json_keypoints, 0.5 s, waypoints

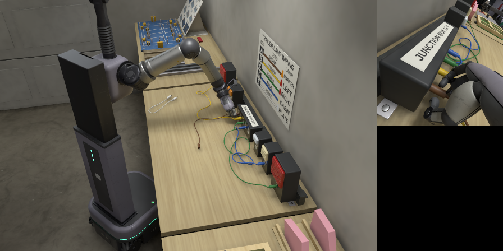R 407 -495 851, 29 -29 -91, -70 -71 0, 12, tips 14 22 90, 15 56 91, 6 37 59, -9 34 54. Base. Camera -832 -1280 1845, 60 54 -59, 65 -76 -4
{"arm": {"points": [371.9, -460.1, 960.7, 418.1, -483.1, 851.2, 395.5, -506.0, 851.2], "thumb": [13.8, 21.7, 89.9], "index": [14.9, 55.8, 90.5], "middle": [5.6, 37.0, 59.3], "ring": [-8.6, 33.7, 53.9]}, "base": [0.0, 0.0, 0.000]}

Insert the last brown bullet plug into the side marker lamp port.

{"arm": {"points": [327.8, -430.4, 986.4, 376.5, -468.5, 882.2, 349.7, -488.4, 882.3], "thumb": [13.8, 21.7, 90.4], "index": [14.1, 57.6, 92.0], "middle": [5.6, 37.0, 61.3], "ring": [-8.6, 33.7, 55.2]}, "base": [0.0, -0.1, 0.000]}
